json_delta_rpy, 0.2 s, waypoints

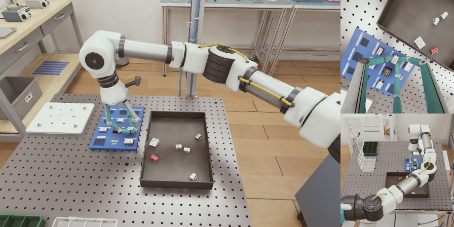R 612 -418 933, -18 0 -98, -1 100 0, 13, tips 0 -21 200, 7 5 199, -8 4 200. Base. Camera 452 94 1482, 3 -74 -67, -100 -4 1

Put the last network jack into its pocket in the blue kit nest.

{"arm": {"position": {"x": 0.1, "y": -0.5, "z": -5.6}, "rotation": {"roll": 0.0, "pitch": 0.0, "yaw": 0.1}, "grip": 0.00, "thumb": {"thumb_x": 0.0, "thumb_y": 3.5, "thumb_z": -0.9}, "index": {"index_x": -0.8, "index_y": -3.1, "index_z": -0.7}, "middle": {"middle_x": 1.1, "middle_y": -2.3, "middle_z": -0.6}}, "base": {"forward": 0.1, "left": 0.0, "turn_left": 0.0}}
